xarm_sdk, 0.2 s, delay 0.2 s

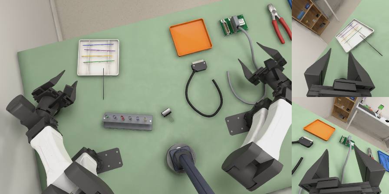R 275 -317 118, 91 17 -39, 36 -78 50, 75. L 352 294 117, 77 -37 -52, -64 -46 -62, 52. Camera 50 108 934, 21 -5 -98, -27 -96 0
right.set_servo_cartesian([275.5, -317.2, 118.3, 127.5, -50.6, 70.2])
right.set_gripper_position(850)
left.set_servo_cartesian([351.9, 293.5, 117.4, -129.6, -36.1, -89.9])
left.set_gripper_position(589)

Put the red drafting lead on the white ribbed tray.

left.set_servo_cartesian([331.3, 269.3, 131.2, -118.5, -15.6, -116.2])
left.set_gripper_position(431)
